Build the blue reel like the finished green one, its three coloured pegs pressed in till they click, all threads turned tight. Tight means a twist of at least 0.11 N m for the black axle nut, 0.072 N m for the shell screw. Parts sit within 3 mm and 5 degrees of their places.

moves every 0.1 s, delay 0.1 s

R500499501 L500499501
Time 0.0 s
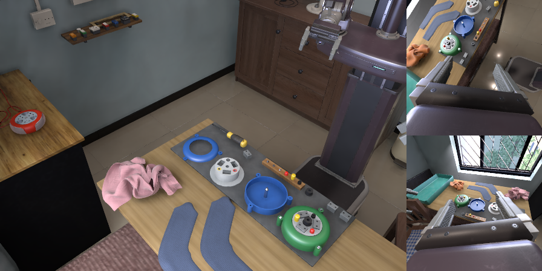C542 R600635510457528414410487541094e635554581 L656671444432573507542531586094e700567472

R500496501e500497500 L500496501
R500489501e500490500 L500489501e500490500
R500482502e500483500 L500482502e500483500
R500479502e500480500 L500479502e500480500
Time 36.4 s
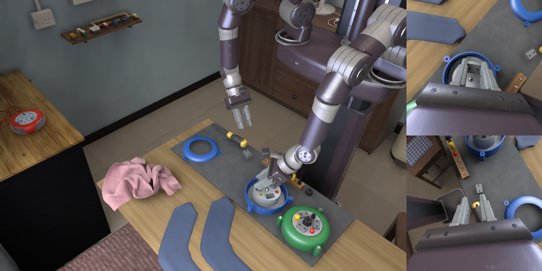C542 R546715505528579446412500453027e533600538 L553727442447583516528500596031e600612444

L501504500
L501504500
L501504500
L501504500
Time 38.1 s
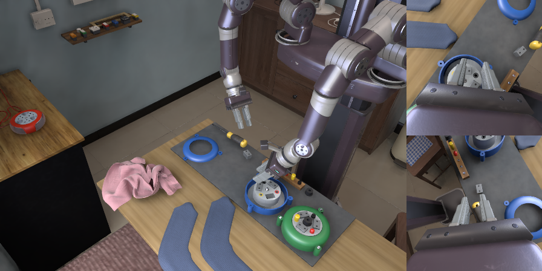C542 R546715505528579446412500453027e533600538 L553722450450584522541500591037e599607447

L499502558501530500500
L499507559503529501500
L499509555504526503500
L500510549504522504500
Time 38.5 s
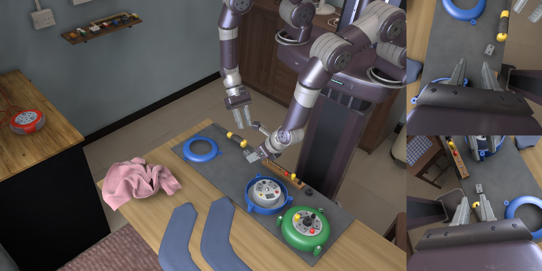C542 R546715505528579446412500453027e533600538 L552724477466583545578499562037e590610458

L500510538503516503500
L500509526502509502500
L501506514501504501500
L502502505
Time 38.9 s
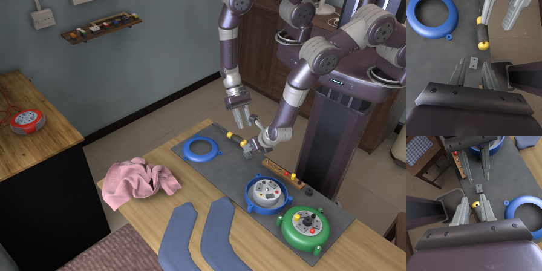C542 R546715505528579446412500453027e533600538 L551728489471580552587500549037e587614464

hold
L501499500
hold
L500501501
L500502502
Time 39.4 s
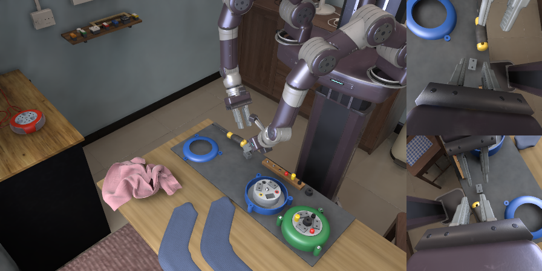C542 R546715505528579446412500453027e533600538 L551729490471580552587500549037e587615465

L499503503500501501500
L499504503
L500504503
L500503503
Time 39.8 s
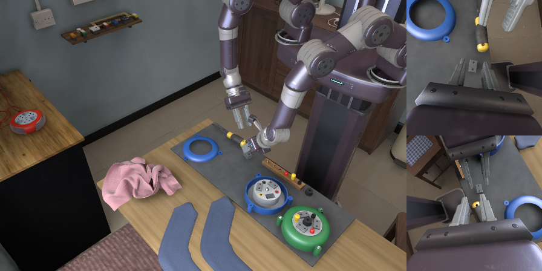C542 R546715505528579446412500453027e533600538 L550730491471580553588500548037e586618465

L499503503
L499504502
L500504502
L500504502
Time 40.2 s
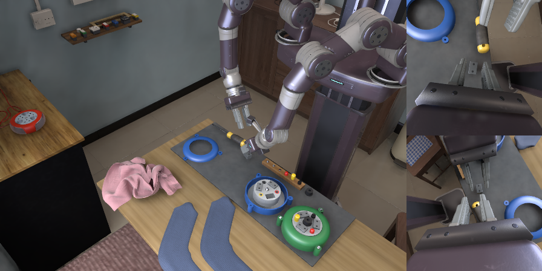C542 R546715505528579446412500453027e533600538 L549732492471580553588500548037e586620466

L500504502
L500504501
L500504501501501501500
L501504501
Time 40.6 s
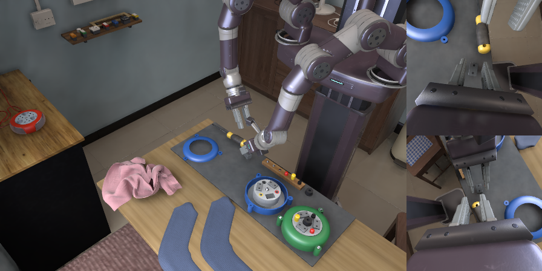C542 R546715505528579446412500453027e533600538 L549735493471580553588500547037e586622467

L501505501500500500500
L501504501
L501503501
hold
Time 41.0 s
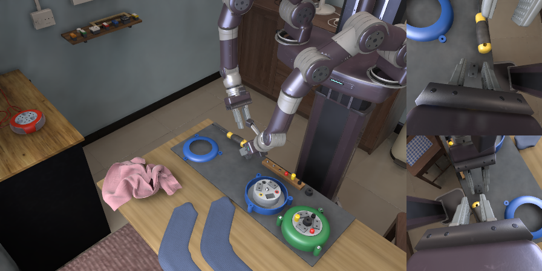C542 R546715505528579446412500453027e533600538 L549737493471580553588500547037e585625467

hold
L501499500500500500475
hold
hold
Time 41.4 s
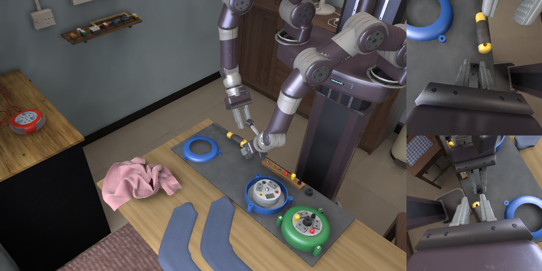C542 R546715505528579446412500453027e533600538 L549737493472580553588500547020e585625467

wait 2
L502495500
L502490500
L502481496499497500500
L503470491499494499500
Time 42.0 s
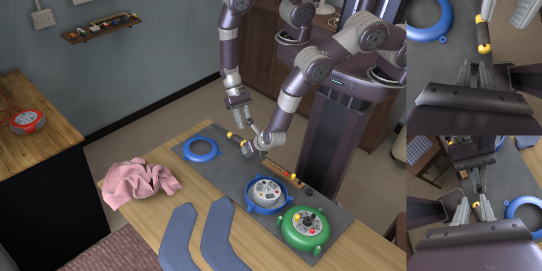C542 R546715505528579446412500453027e533600538 L549734493471580553588500548020e586620467

L505465479497486496500
L507466465495476494500
L510472455495470494500
L512481450496466495500e517473486
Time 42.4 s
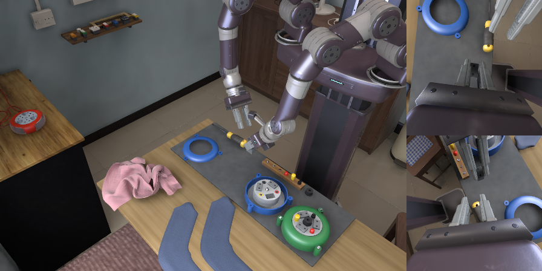C542 R546715505529579446412500453027e533600538 L551720481463584539571499570020e592602463

L512488447497464498500
L512494445497464500500
L512499444498464503500
L512503443499464505500
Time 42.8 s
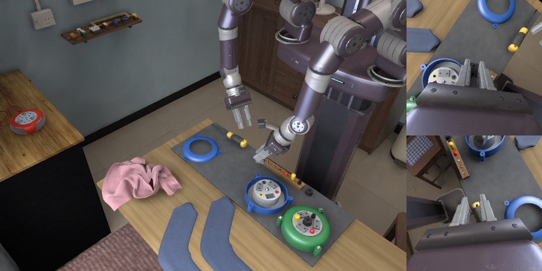C542 R546715505529579446412500453027e533600538 L556715458451586513525500597020e601598457

L512508447500468507500
L511512453500474507500
L508514464499483505500
L506513477499491503500
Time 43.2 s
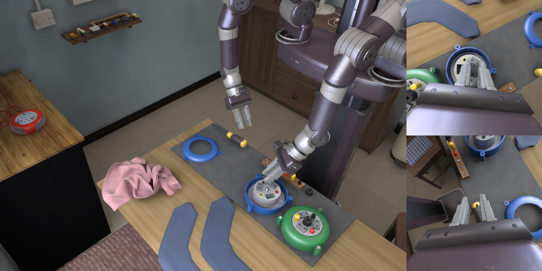C542 R546715505528579446412500453027e533600538 L560720437442581490483500599020e607606450

L504509489
L502503496500498501500
L501500500500499500500
hold
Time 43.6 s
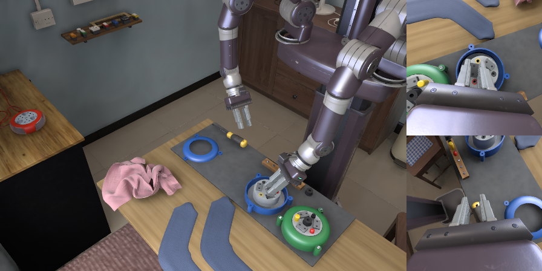C542 R546715505528579446412500453027e533600538 L561723432441580486477500597020e607609449

hold
L501500500500501500500
L501503500
L501505500500501500500
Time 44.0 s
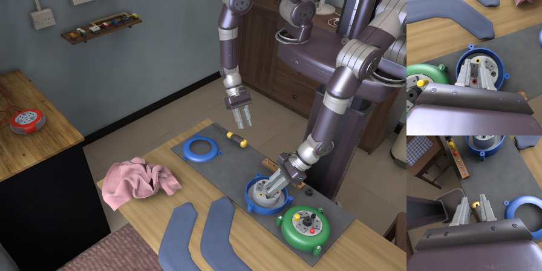C542 R546715505528579446412500453027e533600538 L561723432442580487478500598020e607610449

L501504500500502501500
L501504501
L501504501
L501504500
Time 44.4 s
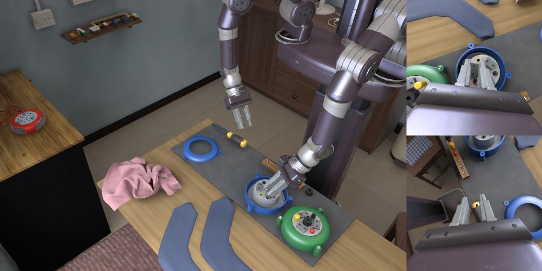C542 R546715505528579446412500453027e533600538 L561726432441580488480500598020e607612448

L501505500
L501505500
L501504500
L501504500
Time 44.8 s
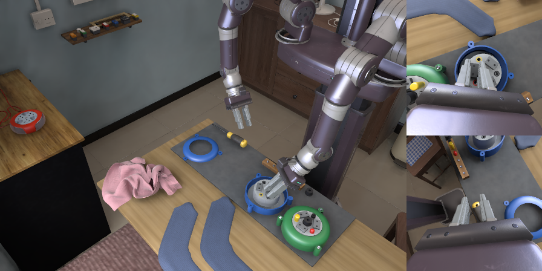C542 R546715505528579446412500453027e533600538 L561728432441580488480500598020e607614448

L501504500
hold
hold
hold
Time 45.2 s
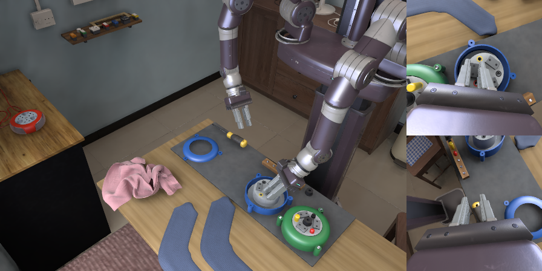C542 R546715505528579446412500453027e533600538 L561730432441580488480500598020e607616448

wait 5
L501499501500500500510
L501499501500500500507
hold
hold
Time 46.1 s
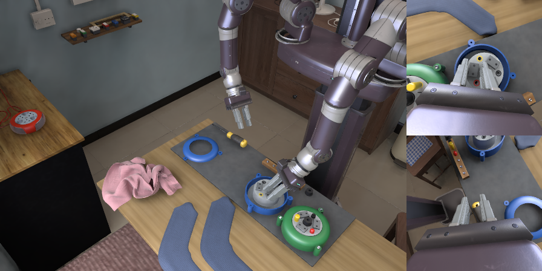C542 R546715505528579446412500453027e533600538 L561730432441580488480500598027e607616448

L501496500
L501489500
L506484502499502497513
L518484506496508490500
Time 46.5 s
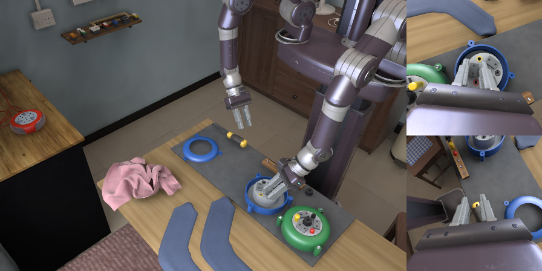C542 R546715505528579446412500453027e533600538 L561727432441580488480500598028e607611448

L530489510494515483500
L540498513494520478500
L547506514495523475500
L550511515496525475500
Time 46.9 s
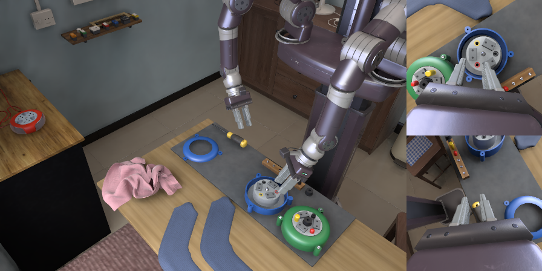C542 R546715505528579446412500453027e533600538 L576724437462592493506510599040e609602450

L550513515498525476500
L546514515500522479500
L540515513501518483500
L529513509501511489500
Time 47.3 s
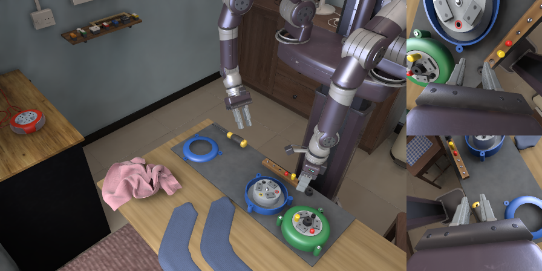C542 R546715505528579446412500453027e533600537 L596730443493600499542504591040e609604450

L518509506501505494500
L509504503
L503501501
hold
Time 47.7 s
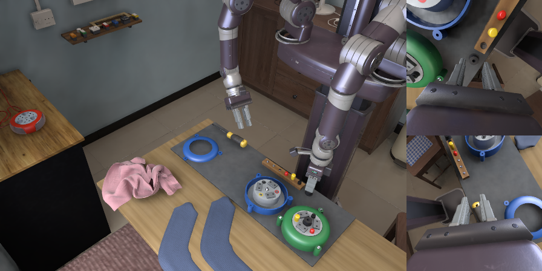C542 R546715505528579446412500453027e533600537 L602733445500600500549499587040e609606450

hold
L501500500500501500500
L501503500
L501504500
L501505500
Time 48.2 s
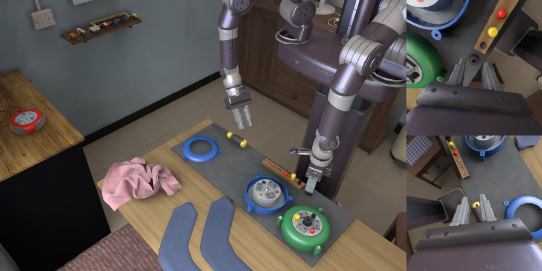C542 R546715505528579446412500453027e533600537 L602734445501600500550499587040e609608450

L501505500
L500505500
L500505500
L501505500
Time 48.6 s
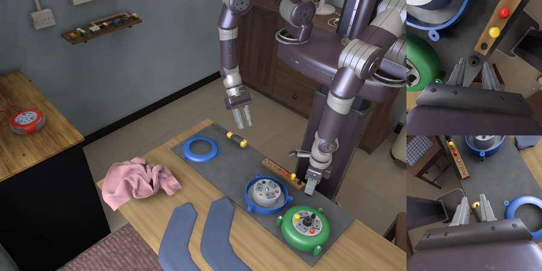C542 R546715505528579446412500453027e533600537 L602737445501600500550499587040e609610450

L501504500
L501504500
L501505501
L501505501
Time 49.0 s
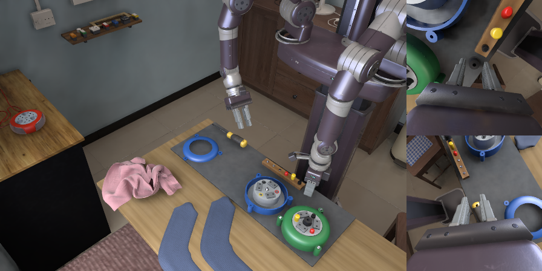C542 R546715505528579446412500453027e533600537 L602739445501600500550499587040e609613450

L500504500
hold
hold
L501499500
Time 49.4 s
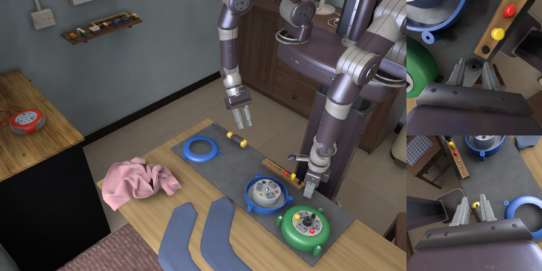C542 R546715505528579446412500453027e533600537 L602741445501600500550499587040e609614450

hold
L501499501500500501479
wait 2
L501500500
L501498500
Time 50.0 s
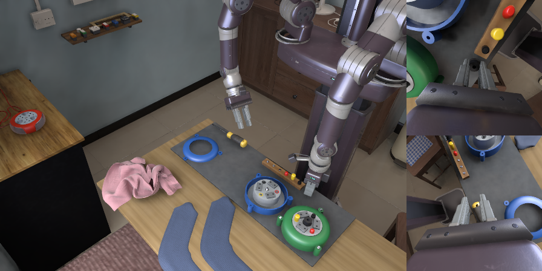C542 R546715505528579446412500453027e533600537 L602741445500600500550500587024e609614450

L501493500500500500494
L498486500501499501500
L491476500503497503500
L483470500506494505500
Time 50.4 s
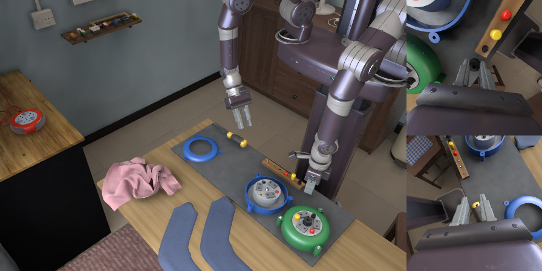C542 R546715505528579446412500453027e533600537 L600734445497600502548499588023e607607448

L473474499509490507500
L467480499511487508500
L464484499509486505500
L461489498504485500500
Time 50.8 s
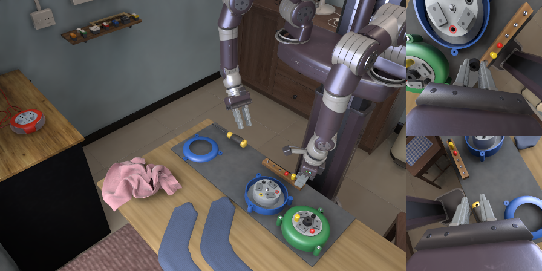C542 R546715504528579446412500453027e533600537 L588725444488598513534492594023e599600439

L461492496501486497500
L471495497498489496500
L481498497496493497500
L485499496496495497500
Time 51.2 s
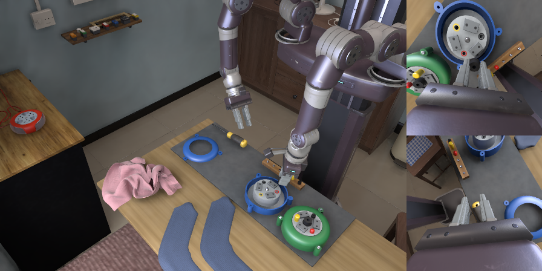C542 R546715505528579446412500453027e533600538 L573723443491599510516492598023e589597443

L487499496496495496500
L486499497496495496500
L485500497496495496500
L486502497496495497500
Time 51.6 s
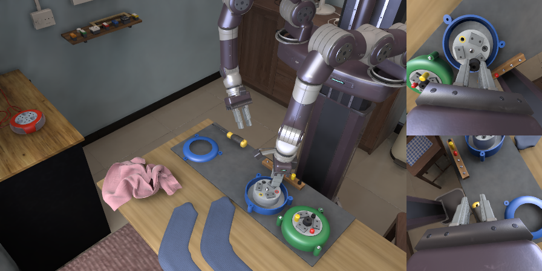C542 R546715505528579446412500453027e533600538 L566723441497600504508497600023e585598448

L485503496496496497500
L492502497
L498500499499499500500
hold
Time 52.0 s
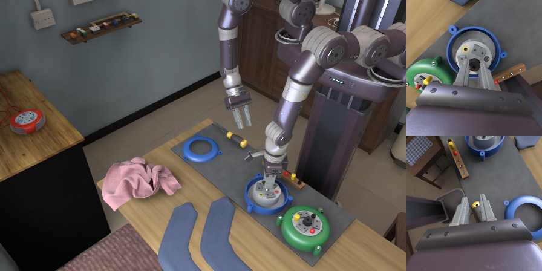C542 R546715505528579446412500453027e533600538 L562724440499600500505500600023e583601450

hold
hold
hold
L502501500
L502502500
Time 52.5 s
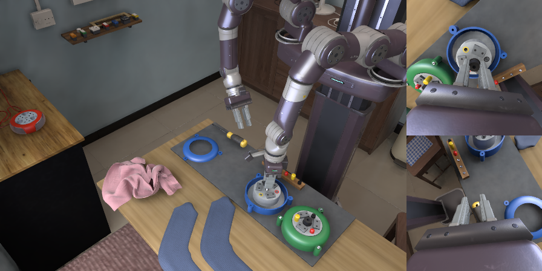C542 R546715505528579446412500453027e533600538 L562724440499600500504500600023e583601450

L502503499
L502504499
L501504500
L501504500
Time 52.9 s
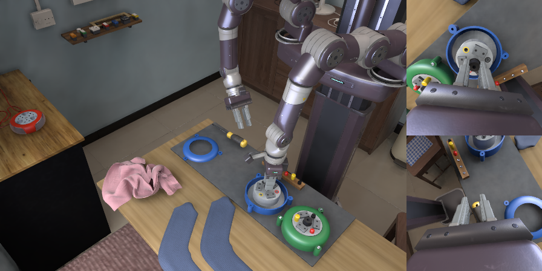C542 R546715505528579446412500453027e533600538 L562726440499600500504500600023e583602450

L501504500
L501504500
L501503500
L501499500
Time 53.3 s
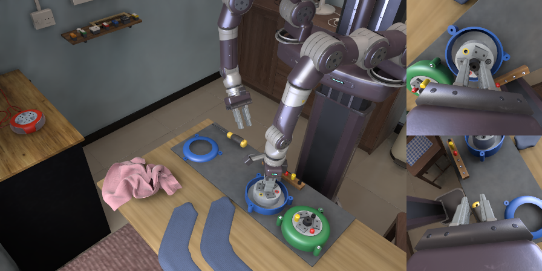C542 R546715505528579446412500453027e533600538 L562728440499600500504500600023e583604450

hold
hold
hold
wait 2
L501500500500523500500
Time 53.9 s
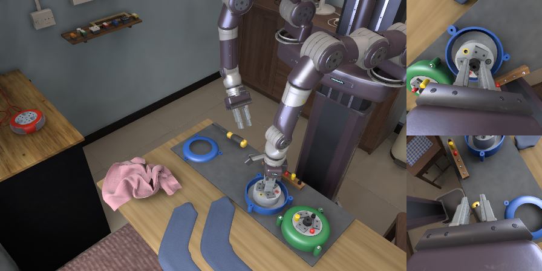C542 R546715505528579446412500453027e533600538 L562728440499600500504500600023e583604450

L501501500499547500500
L501501500499554500500
L501501500499555499500
L501501500499556500500
